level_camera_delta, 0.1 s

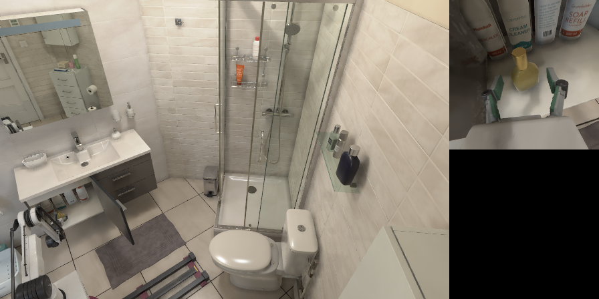R -1396 1884 1444, -39 46 80, 90 0 44, 90. Base. Camera 2299, 0 62 79, 100 -1 0

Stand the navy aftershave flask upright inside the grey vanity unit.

R513441472500500500499 B500500500
